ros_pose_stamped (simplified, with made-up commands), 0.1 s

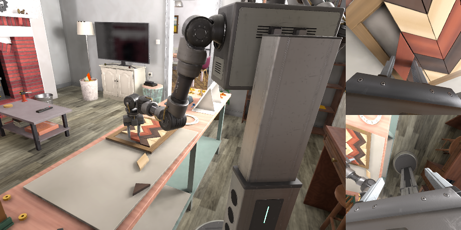R 316 -26 550, 0 0 -100, 0 -100 0, 110. L 370 530 58, 0 0 -100, 24 -97 0, 43. Base. Camera -700 415 621, 92 -9 -38, -9 -100 4
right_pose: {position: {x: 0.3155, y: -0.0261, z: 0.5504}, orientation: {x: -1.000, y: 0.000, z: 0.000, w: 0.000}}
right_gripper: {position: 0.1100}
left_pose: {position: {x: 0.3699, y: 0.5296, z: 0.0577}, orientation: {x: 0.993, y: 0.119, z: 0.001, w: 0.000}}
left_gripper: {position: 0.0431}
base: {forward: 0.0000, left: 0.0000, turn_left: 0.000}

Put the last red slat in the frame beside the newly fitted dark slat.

left_pose: {position: {x: 0.3700, y: 0.5299, z: 0.0525}, orientation: {x: 0.993, y: 0.116, z: 0.001, w: 0.000}}
left_gripper: {position: 0.0372}
